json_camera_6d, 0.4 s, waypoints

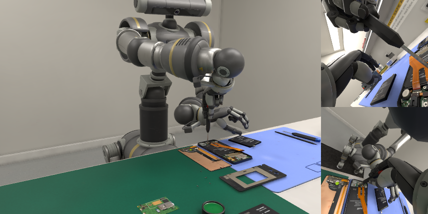R 147 27 758, 2 94 34, -11 -34 94, 1, tips 12 33 104, 21 47 106, 4 46 105, -8 36 47, -19 35 43. L 259 69 797, 77 62 -17, -47 72 51, 19, tips 13 -24 104, 20 -55 105, 6 -55 105, -8 -34 56, -18 -32 50. Camera 298, 0 -97 -23
{"right": {"position": [0.147, 0.027, 0.758], "rotation": [-0.994, 0.054, -0.092, -0.105, -0.336, 0.936], "gripper": 0.001, "thumb": [0.012, 0.033, 0.104], "index": [0.021, 0.047, 0.106], "middle": [0.004, 0.046, 0.105], "ring": [-0.008, 0.036, 0.047], "little": [-0.019, 0.035, 0.043]}, "left": {"position": [0.259, 0.069, 0.797], "rotation": [-0.437, 0.316, -0.842, -0.468, 0.720, 0.513], "gripper": 0.019, "thumb": [0.013, -0.024, 0.104], "index": [0.020, -0.055, 0.105], "middle": [0.006, -0.055, 0.105], "ring": [-0.008, -0.034, 0.056], "little": [-0.018, -0.032, 0.050]}}

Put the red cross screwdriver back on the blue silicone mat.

{"right": {"position": [0.149, 0.027, 0.761], "rotation": [-0.995, 0.032, -0.098, -0.103, -0.313, 0.944], "gripper": 0.001, "thumb": [0.012, 0.044, 0.100], "index": [0.019, 0.039, 0.103], "middle": [0.005, 0.040, 0.102], "ring": [-0.008, 0.036, 0.047], "little": [-0.018, 0.035, 0.043]}, "left": {"position": [0.259, 0.069, 0.797], "rotation": [-0.438, 0.313, -0.843, -0.475, 0.715, 0.512], "gripper": 0.020, "thumb": [0.013, -0.023, 0.104], "index": [0.021, -0.055, 0.105], "middle": [0.006, -0.055, 0.105], "ring": [-0.008, -0.034, 0.055], "little": [-0.018, -0.032, 0.050]}}
